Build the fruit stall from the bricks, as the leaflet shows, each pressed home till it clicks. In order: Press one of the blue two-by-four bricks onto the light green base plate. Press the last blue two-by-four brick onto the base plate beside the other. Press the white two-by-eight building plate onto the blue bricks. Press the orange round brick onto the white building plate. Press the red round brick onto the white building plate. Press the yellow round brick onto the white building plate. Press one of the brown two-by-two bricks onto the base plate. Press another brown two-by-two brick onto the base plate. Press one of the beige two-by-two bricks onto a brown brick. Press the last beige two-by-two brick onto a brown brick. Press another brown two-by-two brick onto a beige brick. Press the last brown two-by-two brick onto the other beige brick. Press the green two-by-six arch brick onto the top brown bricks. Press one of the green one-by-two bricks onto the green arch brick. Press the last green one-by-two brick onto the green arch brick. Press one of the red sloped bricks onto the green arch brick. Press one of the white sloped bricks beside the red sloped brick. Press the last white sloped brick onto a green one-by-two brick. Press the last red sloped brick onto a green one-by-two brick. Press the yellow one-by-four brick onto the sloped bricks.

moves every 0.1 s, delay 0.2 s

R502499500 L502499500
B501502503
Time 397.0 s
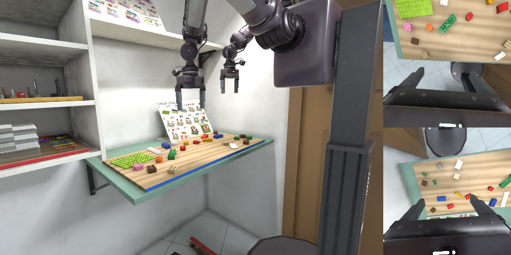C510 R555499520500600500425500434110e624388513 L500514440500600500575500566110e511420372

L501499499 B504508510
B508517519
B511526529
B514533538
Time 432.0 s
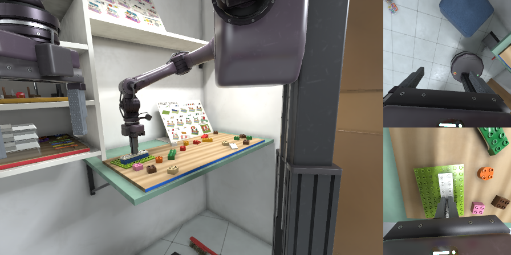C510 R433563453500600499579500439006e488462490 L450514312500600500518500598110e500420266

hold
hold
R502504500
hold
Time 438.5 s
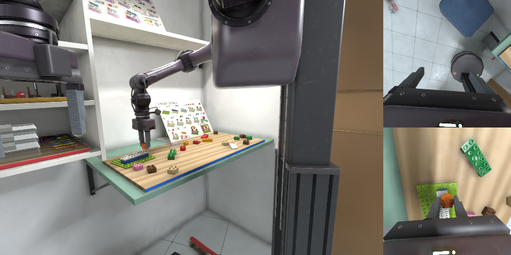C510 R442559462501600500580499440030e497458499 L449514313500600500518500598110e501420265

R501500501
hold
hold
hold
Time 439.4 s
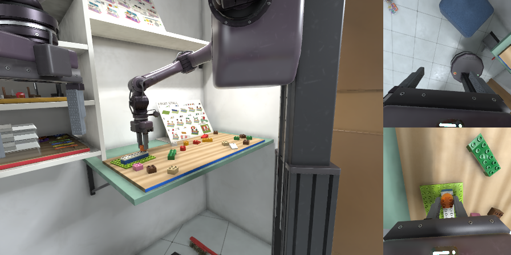C510 R441561463500600500579500439030e496459499 L449514312500600500518500598110e501420265

R501509500
R501509500500500500500
hold
hold
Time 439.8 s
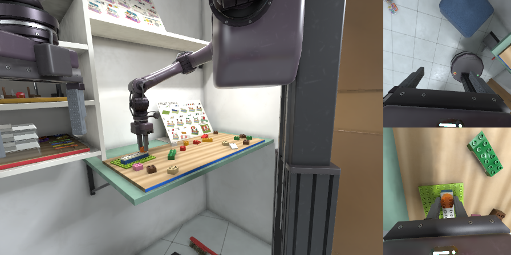C510 R441562462500600500579500439030e496460498 L449514312500600500518500598110e501420266

R501503500
R501500501500500500510
hold
R501499500
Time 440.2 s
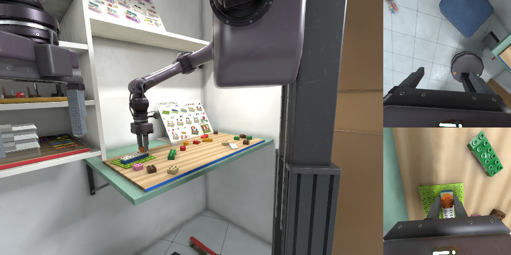C510 R441562462500600500579500439030e496460498 L449514312500600500518500598110e501420266

hold
hold
hold
R502498500
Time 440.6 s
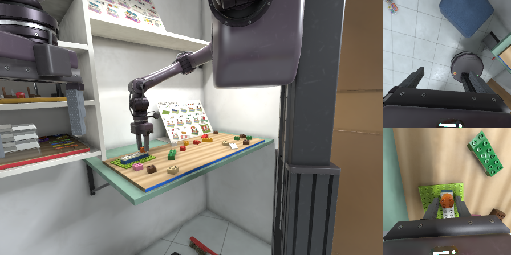C510 R441562462500600500579500439040e496460499 L449514312500600500518500598110e501420265

R502488500
R503478502500499500505
R513477508500495500500
R525483515500489500500
R535493522500484500500e529490520
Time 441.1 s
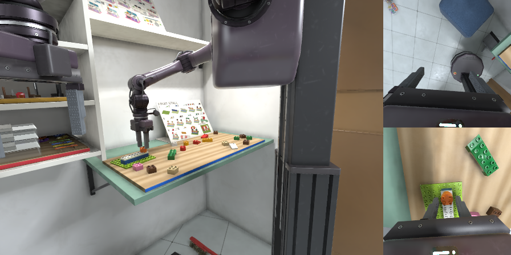C510 R442556463500600500580500440040e499456502 L449514312500600500518500598110e501420265

R541502526500481500500
R543506526500480500500
R543506526500480500500
R542506526499479500500
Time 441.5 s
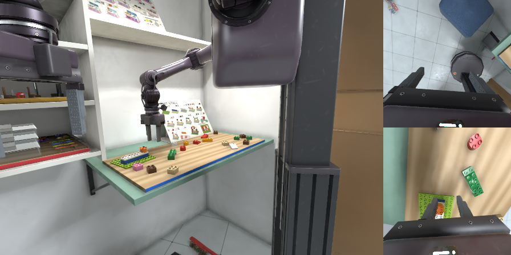C510 R455554471500600500591500459045e511454509 L449514313500600500518500598110e501420265

R543507526500479499500
R541508524500481500500
R536510521500483500500
R525513515500488500500
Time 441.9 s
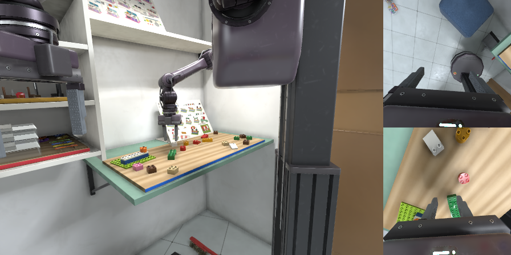C510 R476557484500600500600500493045e536453516 L449514313500600500518500598110e501420266

R515515509500493500500
R507510504
hold
hold
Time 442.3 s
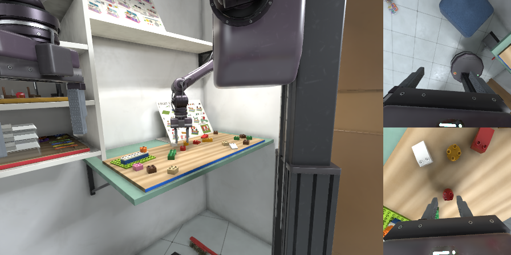C510 R486563490500600500600500509045e543454516 L449514313500600500518500598110e501420266

hold
hold
hold
R500499499
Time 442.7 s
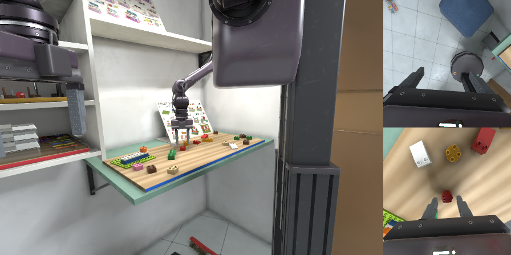C510 R486563490500600500600500509045e543454516 L449514313500600500518500598110e501420266

hold
R500500499
hold
hold
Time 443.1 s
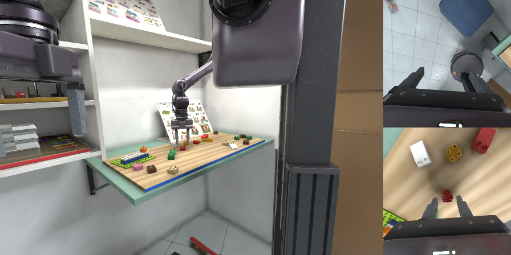C510 R486563490500600500600500509045e543454516 L449514313500600500518500598110e501420266

hold
R501507499500501500500
R502515499501503500500
R502516499
R501513499500501500500
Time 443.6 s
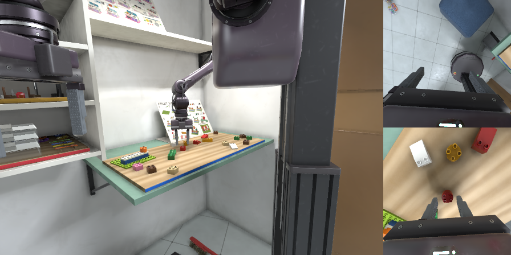C510 R486565490500600500600500508045e542454516 L449514313500600500518500598110e501420266

hold
R501501500
hold
R501499500500500500460
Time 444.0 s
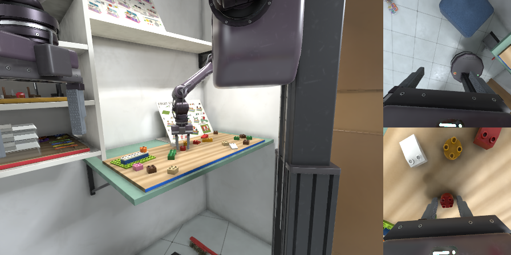C510 R486570489500600500600500506045e539456516 L449514313500600500518500598110e501420266

R501499500500500500460
R500500500500500500460
R500500499500500500460
R501499499500500500469
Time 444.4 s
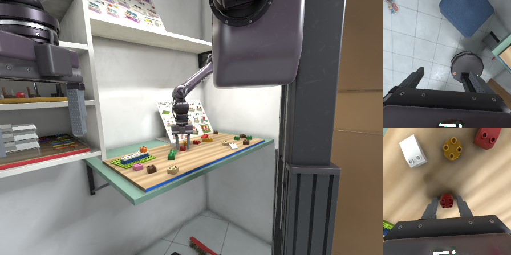C510 R486570489500600500600500506044e539456516 L449514313500600500518500598110e501420266

hold
R501500500
hold
R501501500
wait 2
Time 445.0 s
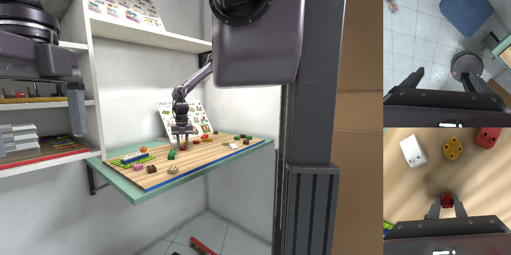C510 R486570489500600500600500506031e539456516 L449514313500600500518500598110e501420266

R500488499
R496475497500498500500
R485469487500493500500e490493500
R473471477500489500500e470493497
R462480470500485500500
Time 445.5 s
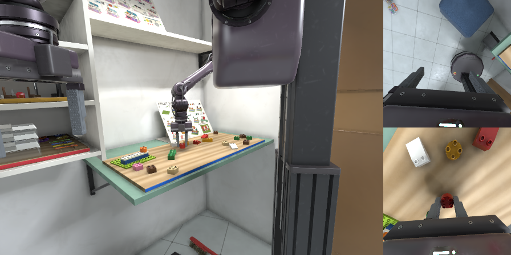C510 R485565489500600500600500507031e541455516 L449514313500600500518500598110e501420266

R456489466500482500500
R454493463500481500500
R455494464500482500500
R456494464500482501500
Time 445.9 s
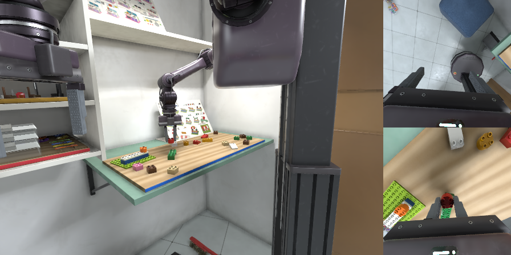C510 R469556477500600500596500529031e523453514 L449514313500600500518500598110e501420266

R456495464500482501500e450497469
R456498464500482500500
R456500465500482500500
R458502467500482500500
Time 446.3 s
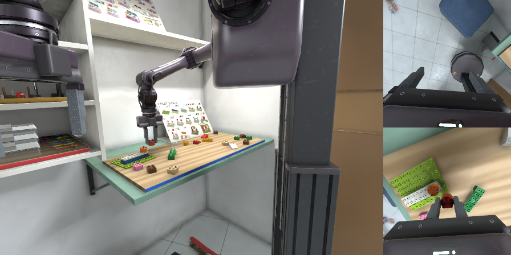C510 R448554461500600500584500555031e500452502 L449514313500600500518500598110e501420266

R463505471500484501500
R476511480500490501500
R489515491500495501500
R497510498
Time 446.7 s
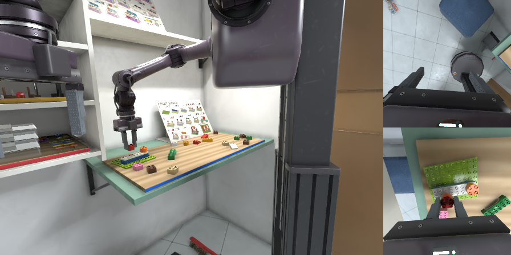C510 R429555446501600501566499575031e483453485 L449514312500600500518500598110e501420265

hold
hold
hold
hold
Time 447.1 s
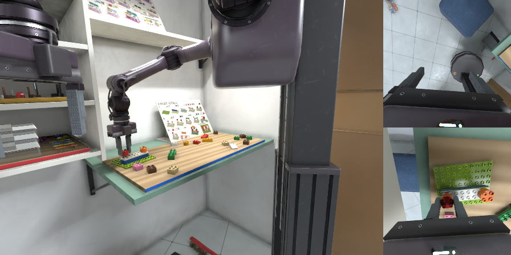C510 R426560443500600501563500578031e480456481 L449514312500600500518500598110e501420265

hold
hold
R502500502
hold
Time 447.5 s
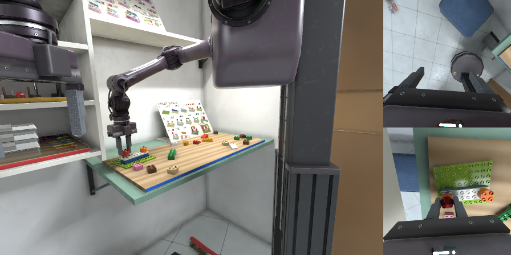C510 R426560443500600501563499578031e480456481 L449514312500600500518500598110e501420265

hold
hold
R501501500
R501503500499499500500
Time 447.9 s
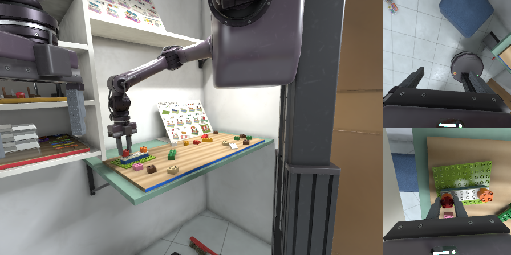C510 R426560444500600501563499578031e480456481 L449514312500600500518500598110e501420265

R501504501
R501504501
R502507500
R502509501
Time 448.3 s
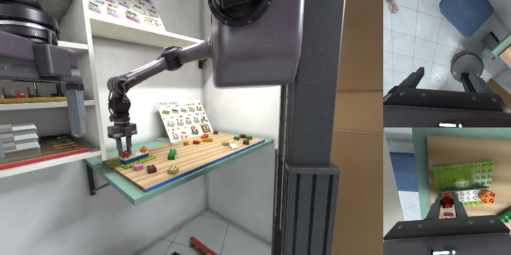C510 R426561443500600500562500578031e480457481 L449514312500600500518500598110e501420265

R502508501
hold
hold
R502503501
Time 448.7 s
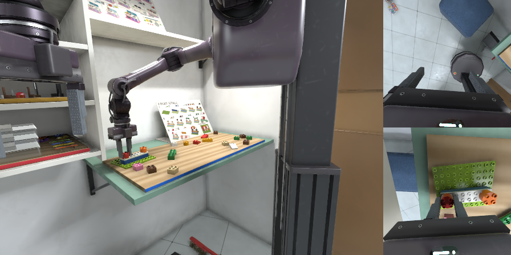C510 R426563443500600500562500578031e480458480 L449514312500600500518500598110e501420265

R502500501500500500510
R502499501
hold
hold
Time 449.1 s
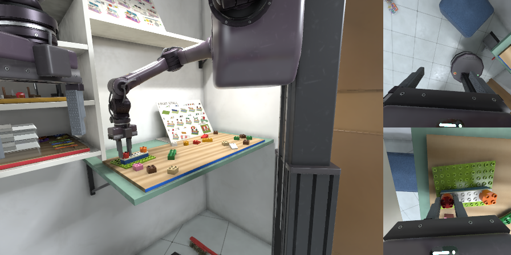C510 R426563443500600500562500578031e480458480 L449514312500600500518500598110e501420266

R501497500
R501487501
R503477503500500500505
R511476512500501500500
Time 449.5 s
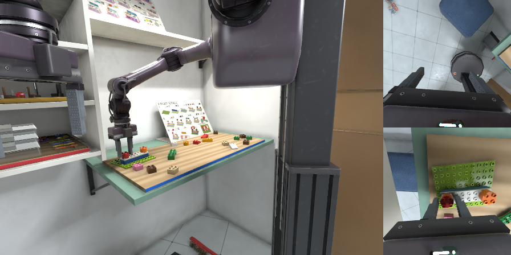C510 R426562443500600500562500578041e480458481 L449514312500600500518500598110e501420265

R521481523500502500500e516487524
R530491534500504500500e524491531
R536500541500505500500e530494534
R538504543500504500500e535498533
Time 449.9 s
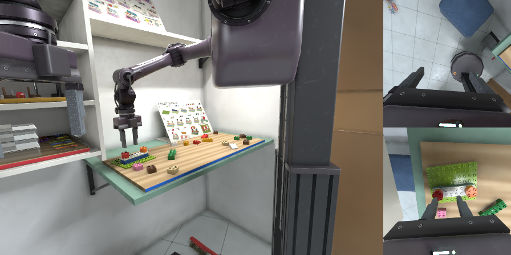C510 R432552450500600500564500577046e485452488 L449514312500600500518500598110e501420265

R538504543500504500500
R538504542500504499500
R538504542500504499500
R538504543500504500500
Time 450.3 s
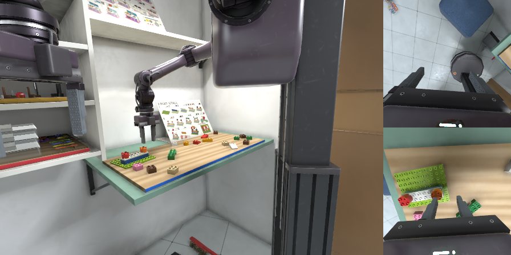C510 R449554469500600500569500572046e501450503 L449514313500600500518500598110e501420265

R538504543500505500500
R538503543500505500500
R538503542500504500500
R538504542500504500500
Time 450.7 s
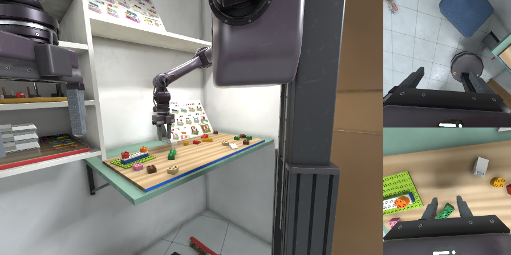C510 R465556488500600500574500567046e522451513 L449514313500600500518500598110e501420265

R537505542500504500500
R535506539500504500500
R531508534501504500500
R521511523501503500500
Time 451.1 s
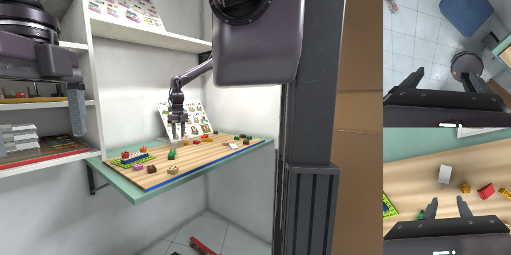C510 R484559509500600500579501562046e548452516 L449514313500600500518500598110e501420266

R511513512
R505509505
hold
hold
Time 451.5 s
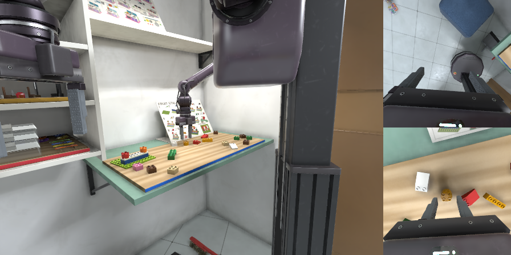C510 R490564516500600500580500560046e552453516 L449514313500600500518500598110e501420266

hold
hold
hold
R500499498
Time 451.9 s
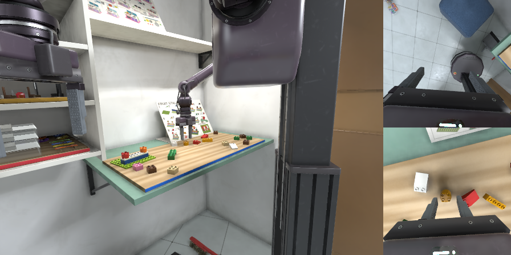C510 R490563516500600500580500560046e552453516 L449514313500600500518500598110e501420266

R499499498
hold
hold
hold
R500507499500502500500
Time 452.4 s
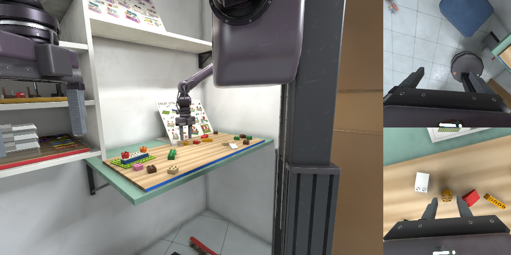C510 R490563516500600500580500560046e552453516 L449514313500600500518500598110e501420266

R500515499499503499500
R500516499
R500512500500501500500
R501506500
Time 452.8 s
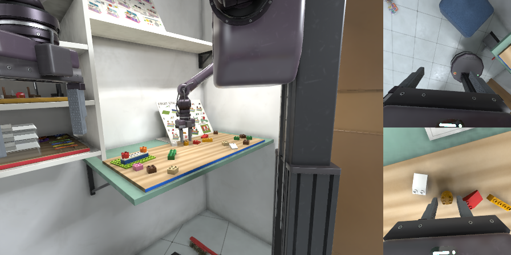C510 R489568516501600499582500557046e549453516 L449514313500600500518500598110e501420266

hold
R501499499
R500499499500500501460
R500499499500500500460
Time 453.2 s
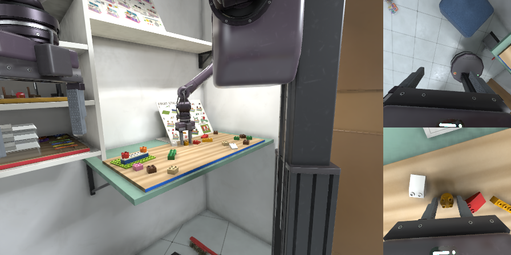C510 R489570516501600500582500557046e547454516 L449514313500600500518500598110e501420266

R501499500500500500460
hold
R501500499500500500468
hold
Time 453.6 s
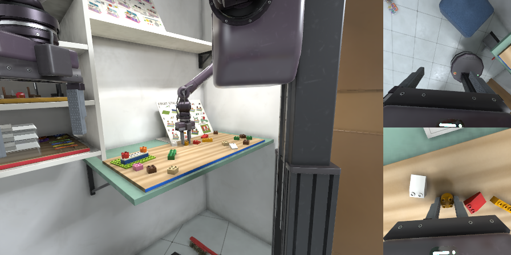C510 R489570516500600500582500557031e547454516 L449514313500600500518500598110e501420266

hold
hold
R501501499
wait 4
R500487498
R497473495500502500500
R487469484501509500500
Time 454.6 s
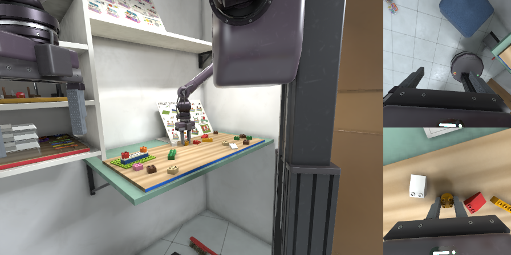C510 R489570515501600499582500557031e548453516 L449514313500600500518500598110e501420266

R477472472500516500500
R471481466500520500500
R469490464500521500500
R469494463500521500500e460498498
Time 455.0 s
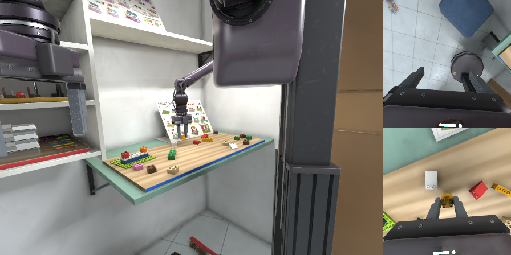C510 R482557507500600500591500542031e544452516 L449514313500600500518500598110e501420266

R470494464500521500500
R469493464500521500500
R470494463499522500500
R469494463499522500500
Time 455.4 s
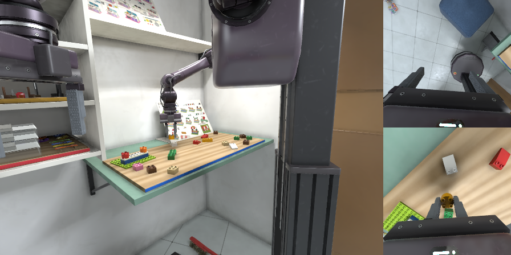C510 R469555493500600500599500515031e531452515 L449514313500600500518500598110e501420266

R469494464500521500500
R469494464500521501500
R470494464500522501500e461500479
R470494464500522500500
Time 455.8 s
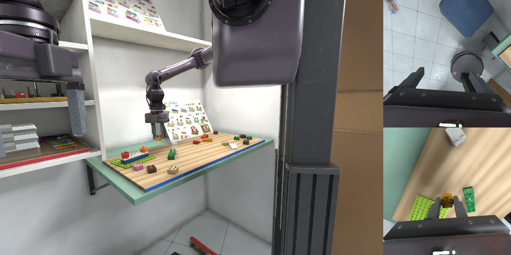C510 R455553477500600500598500482031e513453510 L449514313500600500518500598110e501420266

R470496465500521500500
R472505467500519500500
R476515471499517501500
R486520482499511501500
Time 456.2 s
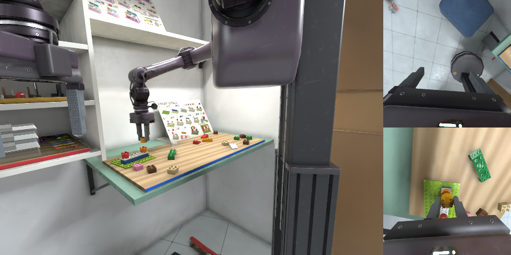C510 R440551461500600500587500451031e497454500 L449514312500600500518500598110e501420266

R495520494500505500500
R500512501
hold
hold
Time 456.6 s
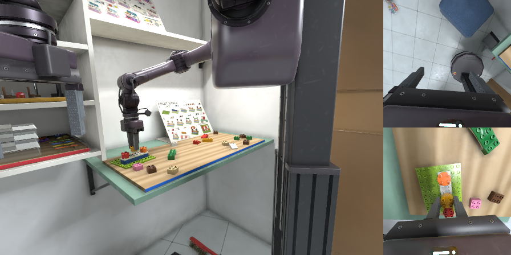C510 R433559452500600499577499436031e489460491 L449514312500600500518500598110e501420265

hold
R501499500
hold
hold
